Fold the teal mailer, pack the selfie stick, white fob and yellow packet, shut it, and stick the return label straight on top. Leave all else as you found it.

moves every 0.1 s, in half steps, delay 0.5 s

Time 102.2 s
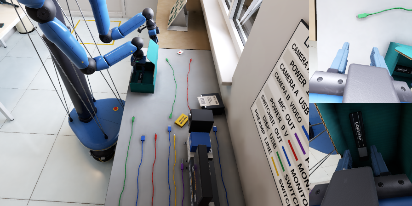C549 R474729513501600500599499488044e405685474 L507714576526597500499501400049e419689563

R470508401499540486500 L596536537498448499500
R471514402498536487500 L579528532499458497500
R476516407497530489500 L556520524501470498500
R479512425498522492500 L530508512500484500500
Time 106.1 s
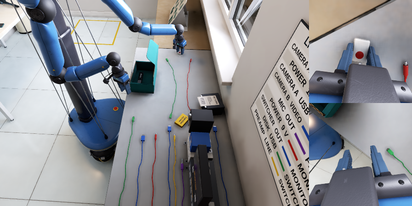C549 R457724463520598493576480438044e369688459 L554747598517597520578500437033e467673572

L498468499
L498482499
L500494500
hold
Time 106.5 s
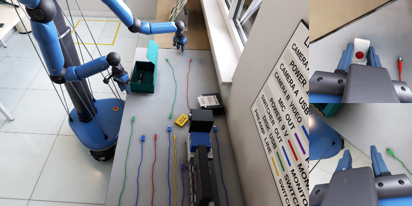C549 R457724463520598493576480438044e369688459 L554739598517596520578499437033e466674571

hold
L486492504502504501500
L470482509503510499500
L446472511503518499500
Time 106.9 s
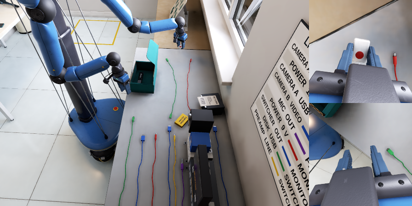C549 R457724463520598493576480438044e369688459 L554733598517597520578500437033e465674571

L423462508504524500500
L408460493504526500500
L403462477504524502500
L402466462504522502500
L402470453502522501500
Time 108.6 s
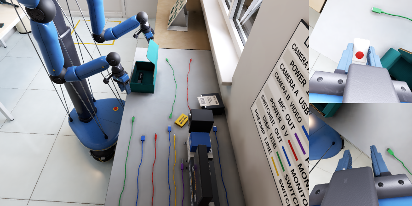C549 R457724463519598493576480438044e369688459 L493713570526596514534504406033e404688562

L527544401494530503500
L543554414495528502500
L533568443496518500500
L517576473
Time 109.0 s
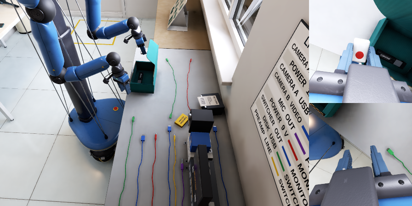C549 R457724463520598493576480438044e369688459 L482714548527596508515504401033e396686570

L506580489
L500578496
L500562500
L500540500500500500514
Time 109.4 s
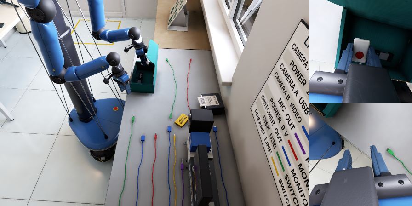C549 R457724463519598493576480438044e369688459 L487725526526597499492501400033e407688568

L501518498
hold
hold
hold
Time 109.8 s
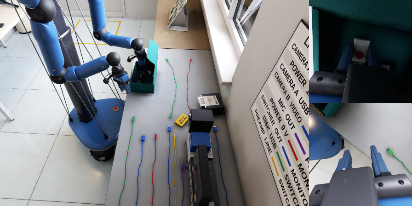C549 R457724463520598493576480438044e369688459 L488742524526597498491500400033e406688569

hold
L500500500
hold
hold
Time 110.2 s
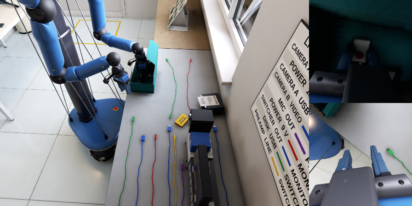C549 R457724463520598493576480438044e369688459 L488746524526597498491500400038e406688569

R515500476505506498507 L500480500
R531502451512512500518 L500458500
R544502428518516501500 L500436500
R554502413521520500530 L497422501
R558502406522522498500 L491418504
R556502410522520498512 L477422513
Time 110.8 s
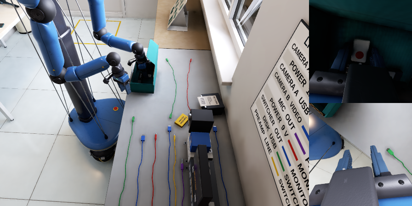C549 R459724461520598494575481436044e370688460 L488744524526597498491500400047e406688569

R547502426518516501500 L450436525
R534500446512514500500 L431452535
R517498473505508498500 L433466534
R504498493 L449476527
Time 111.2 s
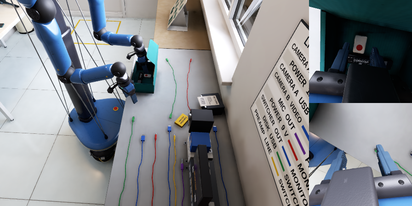C549 R468725446520598505566490426073e380689461 L488730524526596497491500400047e407688569

L473488515
L493498505
hold
hold
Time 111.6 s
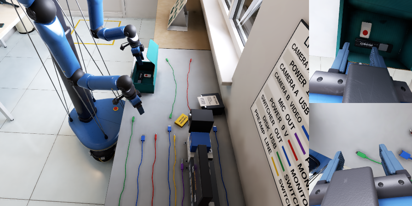C549 R477725431521597515557500418080e394688455 L477717530526596497490500400047e400687573

B500499501
B502497510
B507493527
B512488544
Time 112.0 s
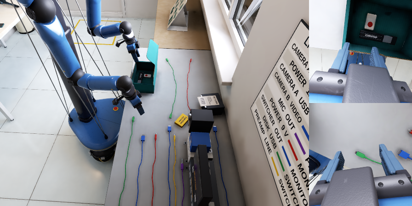C549 R477725431522597515557500418080e394688454 L471715532526596497491500400047e395685578

B515485555
B516484560
B516484560
B513486552
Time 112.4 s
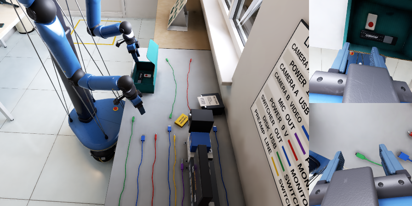C549 R481725433521597515560500420080e397688453 L471715534526596498494500400047e393685576

B509491538
B505496520
hold
hold
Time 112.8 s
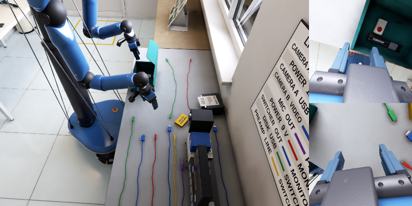C549 R497725442518597519571500430080e409688450 L472715540526597503510500400047e389685571

hold
hold
hold
hold
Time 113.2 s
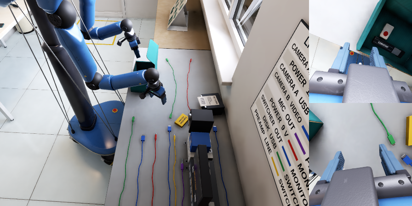C549 R506725449516597520578500437080e420688448 L472715545526597505519500402047e385685566

hold
hold
R501500498
R517502486
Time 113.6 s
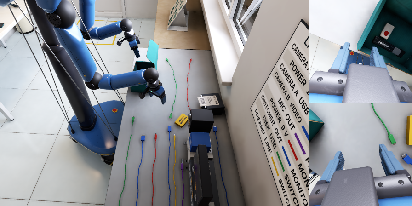C549 R506725449517597520578500437080e419688448 L471715545526597505519500402047e385685566

R536506472
R556512456
R569516444
R574514440
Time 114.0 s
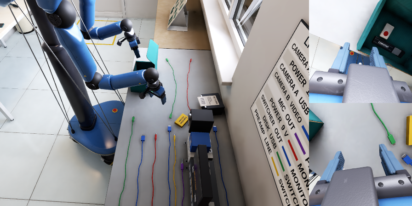C549 R506725449516597520578500437080e420688448 L472715545526597505519500402047e385685566

R575514438
R574514440
R570514443
R557510454
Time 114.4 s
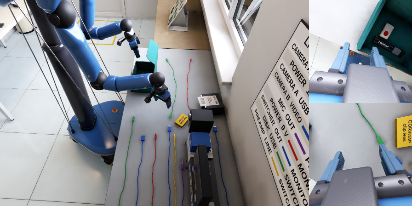C549 R515727442516597520578500437080e427686446 L471715545526597505519500402047e385685566

R541506467
R520502484
R507500495
hold
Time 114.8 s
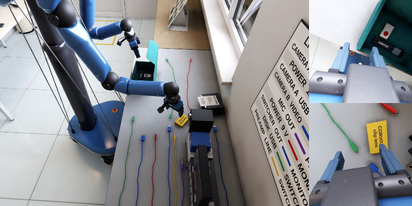C549 R532731428516597521578500437080e443680439 L472715545526597505519500402047e385685566

hold
R509518496500502500500
R513536498500502500497
R515552497
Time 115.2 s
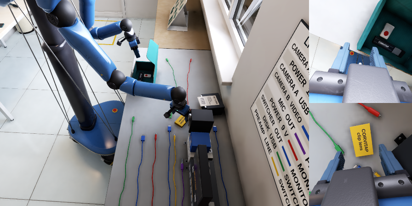C549 R538732423517597520578500437079e452674435 L471715545526597505519500402047e385685566

R518558496
R518554496
R515548497501500503497
R512530495502500501497
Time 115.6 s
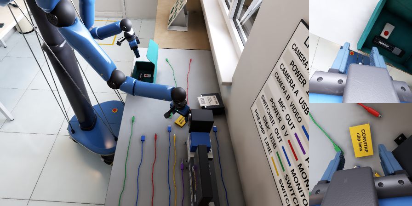C549 R538734423517597520577499437078e453674435 L471715545526596505519500402047e385685566

R507512495504500502497
R505504496503500504497
R505504496503500504500
R505504496503500504497
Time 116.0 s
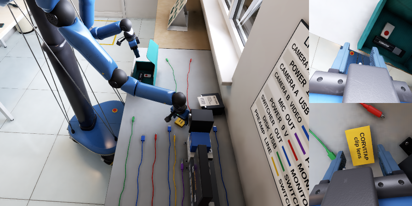C549 R540744424517597519577499436069e455673435 L471715545526596505519500402047e385685566

hold
R504504497504500505497
hold
R504504497504498505497
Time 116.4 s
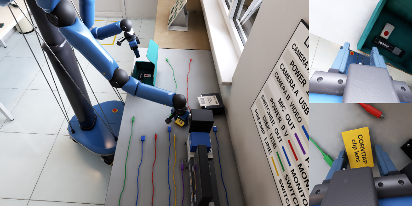C549 R541746424518597518577498436063e456672435 L471715545526596505519500402047e385685566

hold
R504504497503500504497
hold
R504504497504500505497
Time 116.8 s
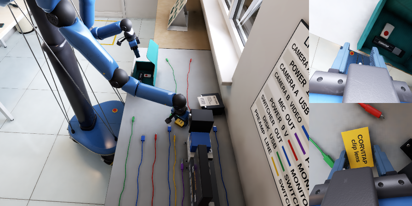C549 R541746424518597518577498436057e456672435 L471715545526596505519500402047e385685566

hold
hold
R504502497
R504488497
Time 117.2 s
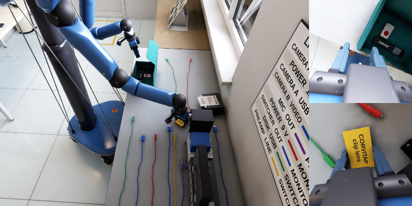C549 R541746423518597518577498436052e456672435 L471715545526597505519500402047e385685566

R505472496
R505450496
R507436495
R507440495
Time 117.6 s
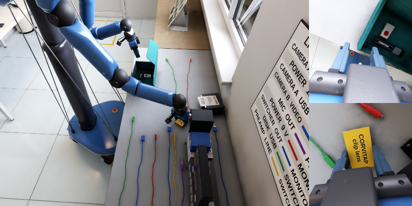C549 R541746424518597519577498436052e456672435 L471715545526596505519500402047e385685566

R507454495
R507472495
hold
hold
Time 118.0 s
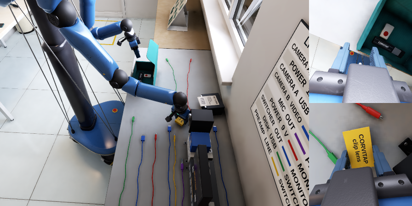C549 R541740424516597520577500436052e455673435 L472715545526597505519500402047e385685566

hold
R506486494 L500496500
R506474494e506478497 L500482500e500482500
R507456495e506460497 L501466498e500464500
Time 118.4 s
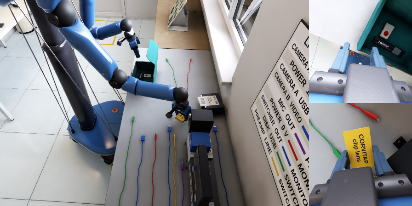C549 R541734424516597520577500436052e455673435 L471715545526597505519500402047e385685566

R507444495e506452497 L501454498e503458499
R506438494e506454497 L500450500e503460499
R506444494e506454497 L500454500e503460499
R507454495e506454497 L501462498e499460502
R500474500e504458497 L501476498e495460502
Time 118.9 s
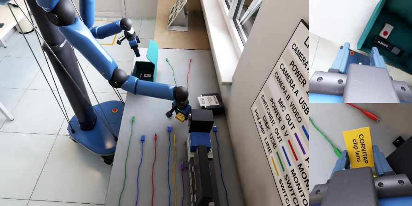C549 R541731424516597520577500436052e454672435 L472712545526597505519500402047e385684566

hold
R499498502
hold
hold
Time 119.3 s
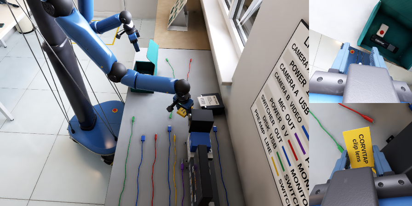C549 R541720423517597520577500436052e455662435 L472702545526597505519500402047e386675566

hold
R488500505500502500500
R474500511501506498500
R454502522501512498500
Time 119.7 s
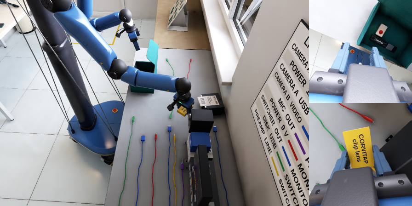C549 R541718423516597520577501436052e456657435 L472700545526597505519500402047e385670566

R433504532500516500500
R415502538502520501500
R405498539503522499500
R401494539503524499500
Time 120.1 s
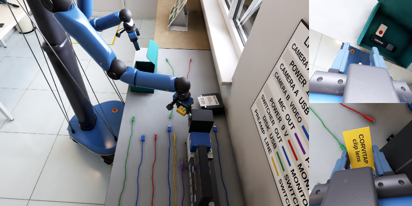C549 R540718424516597520576500435052e455658435 L472700545526597505519500402047e385670566

R398490540502524501500
R400488541502526501500
R403486545502526501500
R404484550500526500500
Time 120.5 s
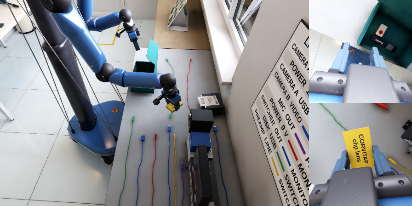C549 R524718431520596518567501425052e439667440 L472700545526597505519500402047e385670566

R410484556500528500500
R420488568502530501500
R432492579501532503500
R451500590501532503500
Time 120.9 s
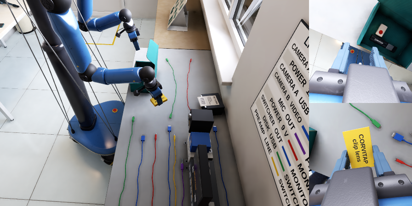C549 R502716440523596515551501414052e415673448 L472700545526597505519500402047e385670566

R471508598502530501500
R491516604500528500500
R509522605499526502500
R525528605501522503500
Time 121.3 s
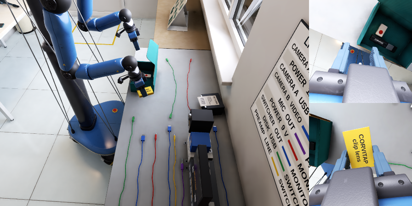C549 R481713456526596508527501404052e388672450 L471700545526597505519500402047e385670566

R534532601502518501500
R539538596500518500500
R538546589500516500500
R526558560500510500500
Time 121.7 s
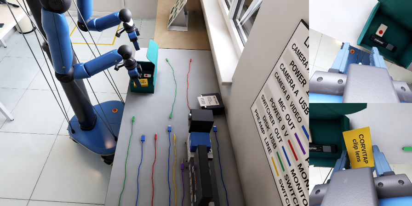C549 R478715475527596502508500400052e388672444 L471700545526597505519500402047e385670566

R512570527
R503578506502500501500
R502576501
R501558498
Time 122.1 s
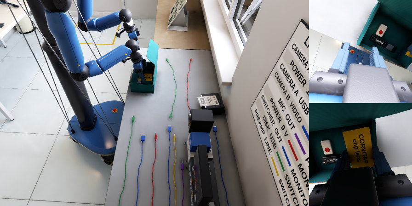C549 R485723496526596498493499400052e403674449 L472700545526597505519500402047e385670566

R500536500500498500514
R500516500
hold
hold
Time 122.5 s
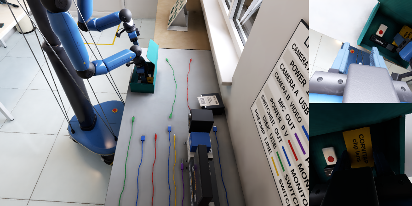C549 R487739502526597497490499401052e410674454 L472700545526597505519500402047e385670566

R500500500
hold
hold
hold
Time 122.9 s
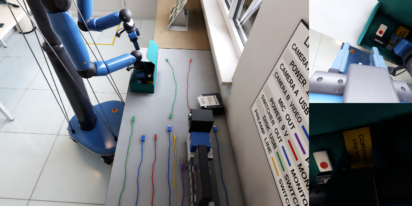C549 R487745502526597497491499400054e411673455 L472700545526597505519500402047e385670566

hold
R500476500
R500450500
R500428500
R500414500
R500426500
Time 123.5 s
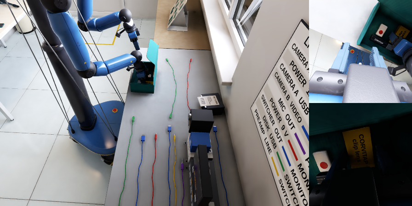C549 R487746502526597497491499400066e411673455 L472700545526597505519500402047e385670566

R500448500
R500472500
hold
hold
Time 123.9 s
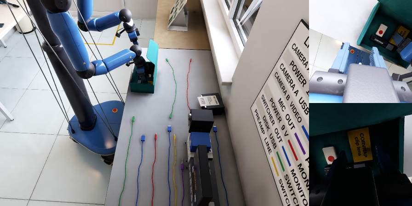C549 R487733502526597497491500400066e410674454 L472700545526597505519500402047e385670566

hold
hold
B499500500
B493503499
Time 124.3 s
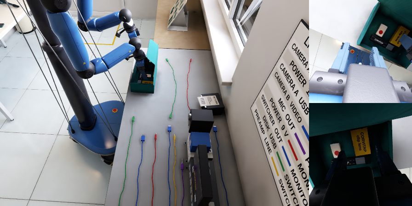C549 R487724502526597497491499400066e410674454 L472700545526597505519500402047e385670566

B482508497
B470513494
B461516492
B455519491
B453520492
B456519492
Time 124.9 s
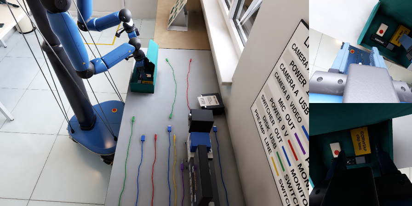C549 R485724503525597497490500400066e406674455 L470700545525597505519500402047e382670568

B463515493
B473511494
B485506497
hold
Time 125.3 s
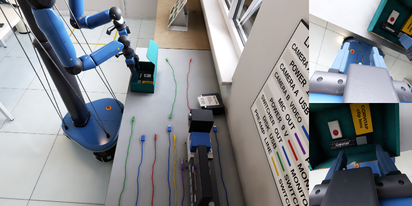C549 R468724509526597496488499401066e392674461 L453700552526597504517500401047e370670574

hold
R521490482501486498497 L533500498501518498500 B500500500
R533474468500470496500 L559494500501538494500
R541458454498456492500 L575488505500552491500
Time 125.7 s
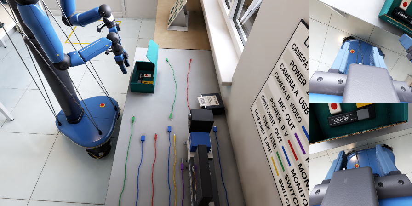C549 R453723514526596496486499401066e375674469 L439700558526596504515500401047e355670583

R550446443496446491494 L584486505500560491497
R556440435498442492500 L595484502500562491500
R558440431499442490496 L599484497500562491500
R558442431499442490500 L599484497501562489500
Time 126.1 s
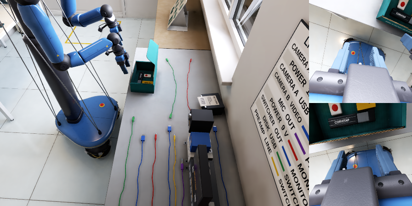C549 R456722512527596498494500400066e373674469 L444700557527596501505500400047e355670582

R555442432496442491497 L595482497501564489500
R552442435496440491500 L589482496503564490500
R552448437499440490496 L585484494501562489500
R555460441499442490500 L582488492501562489500
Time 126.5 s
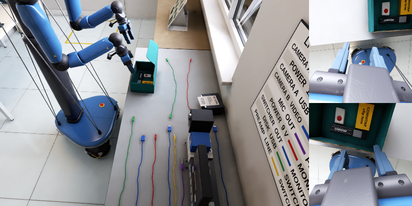C549 R466710499532594509533498406053e374674469 L463697558531594488461501408047e369673575

R558470445496442491497 L578492490501562489497
R559484450496442491500 L570498488501562489500
R560496457498444492500 L561502488501562489500
R552506467498450492500 L551508487500560491500
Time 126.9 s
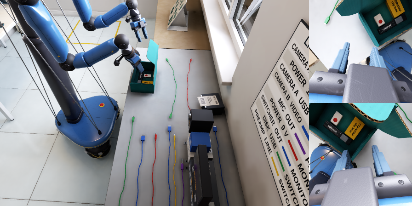C549 R478697484531592522571493430046e384672468 L484693558529592474423506436045e391673573

R542510477499460493500 L541510488500552491500
R522508489500478496500 L522506494501530494500
R506502497499494497497
hold
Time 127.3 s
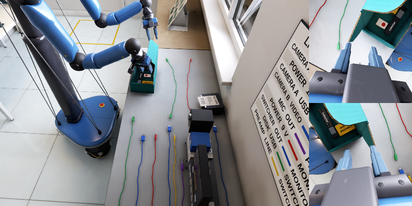C549 R491692473525591534593487467043e400668463 L500692555520591463403513479041e411668575

L497498501500500500500
hold
hold
hold
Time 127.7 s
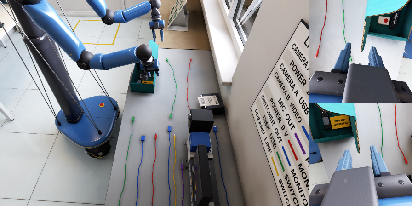C549 R499694469519590539598483491043e412662459 L508694553512590458402517510041e423662575

hold
hold
hold
hold
